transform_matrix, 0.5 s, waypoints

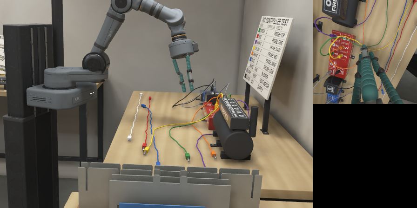R 612 124 1029, 30 -16 -94, -26 -96 9, 28. Base. Camera 1033 -1457 1347, -33 92 -23, 94 34 3
matrix: 0.918 -0.257 0.302 0.612 -0.216 -0.963 -0.164 0.124 0.333 0.085 -0.939 1.029; gripper: 0.028
base: 0.000 0.000 0.000

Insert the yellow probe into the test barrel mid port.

matrix: 0.977 0.181 0.110 0.585 0.210 -0.892 -0.399 0.028 0.026 0.413 -0.910 1.020
